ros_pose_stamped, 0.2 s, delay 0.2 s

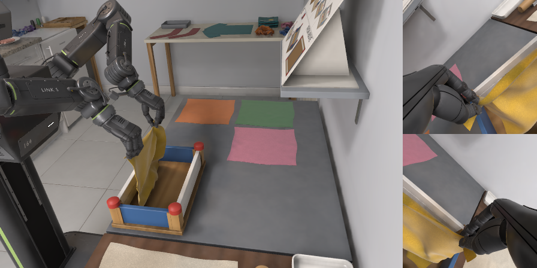R 488 -84 228, -1 0 -100, 100 1 -1, 0, tips 13 33 105, 18 44 106, 4 42 104, -11 38 102, -23 40 92. L 486 98 211, -1 0 -100, -100 -1 1, 0, tips 14 -31 104, 19 -42 106, 2 -37 105, -11 -38 103, -24 -40 92. Base. Camera 859 -742 713, -22 83 -52, 97 21 -7
right_pose: {position: {x: 0.4876, y: -0.0836, z: 0.2281}, orientation: {x: -0.704, y: -0.711, z: 0.003, w: 0.003}}
right_gripper: {position: 0.0000}
right_thumb: {thumb_x: 0.0131, thumb_y: 0.0330, thumb_z: 0.1050}
right_index: {index_x: 0.0175, index_y: 0.0441, index_z: 0.1061}
right_middle: {middle_x: 0.0044, middle_y: 0.0417, middle_z: 0.1045}
right_ring: {ring_x: -0.0106, ring_y: 0.0378, ring_z: 0.1022}
right_little: {little_x: -0.0232, little_y: 0.0398, little_z: 0.0919}
left_pose: {position: {x: 0.4859, y: 0.0984, z: 0.2106}, orientation: {x: 0.709, y: -0.705, z: -0.002, w: 0.002}}
left_gripper: {position: 0.0000}
left_thumb: {thumb_x: 0.0139, thumb_y: -0.0308, thumb_z: 0.1044}
left_index: {index_x: 0.0188, index_y: -0.0423, index_z: 0.1056}
left_middle: {middle_x: 0.0024, middle_y: -0.0373, middle_z: 0.1048}
left_ring: {ring_x: -0.0107, ring_y: -0.0384, ring_z: 0.1025}
left_little: {little_x: -0.0236, little_y: -0.0396, little_z: 0.0918}
base: {forward: 0.0000, left: 0.0000, turn_left: 0.000}

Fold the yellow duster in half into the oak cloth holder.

right_pose: {position: {x: 0.5201, y: -0.0834, z: 0.1947}, orientation: {x: -0.704, y: -0.711, z: -0.002, w: 0.000}}
right_thumb: {thumb_x: 0.0172, thumb_y: 0.0645, thumb_z: 0.0884}
right_index: {index_x: 0.0162, index_y: 0.0253, index_z: 0.0972}
right_middle: {middle_x: 0.0043, middle_y: 0.0357, middle_z: 0.1012}
right_ring: {ring_x: -0.0106, ring_y: 0.0377, ring_z: 0.1022}
right_little: {little_x: -0.0227, little_y: 0.0397, little_z: 0.0918}
left_pose: {position: {x: 0.5181, y: 0.0995, z: 0.1769}, orientation: {x: 0.709, y: -0.705, z: -0.001, w: 0.001}}
left_thumb: {thumb_x: 0.0169, thumb_y: -0.0600, thumb_z: 0.0900}
left_index: {index_x: 0.0150, index_y: -0.0232, index_z: 0.0961}
left_middle: {middle_x: 0.0047, middle_y: -0.0303, middle_z: 0.1006}
left_ring: {ring_x: -0.0106, ring_y: -0.0390, ring_z: 0.1025}
left_little: {little_x: -0.0235, little_y: -0.0395, little_z: 0.0918}
base: {forward: -0.0001, left: 0.0000, turn_left: 0.000}
